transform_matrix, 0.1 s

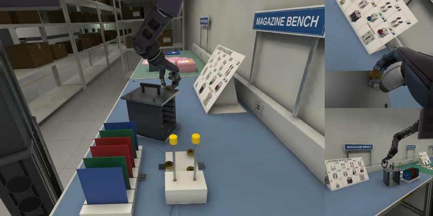R 432 -83 183, 0 1 -100, 100 -10 0, 20, tips 13 23 105, 19 55 105, 5 55 105, -8 36 47, -18 35 43. Base. Camera 77 -677 415, 43 80 -43, 87 -49 -6
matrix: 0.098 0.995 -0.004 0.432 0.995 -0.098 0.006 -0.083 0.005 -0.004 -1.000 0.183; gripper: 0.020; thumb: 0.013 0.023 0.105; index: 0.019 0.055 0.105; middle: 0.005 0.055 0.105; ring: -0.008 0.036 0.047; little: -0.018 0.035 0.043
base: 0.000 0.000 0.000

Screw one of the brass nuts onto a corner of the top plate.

matrix: 0.582 0.813 -0.009 0.431 0.813 -0.582 0.009 -0.082 0.002 -0.013 -1.000 0.181; gripper: 0.005; thumb: 0.015 0.036 0.101; index: 0.018 0.050 0.104; middle: 0.005 0.052 0.104
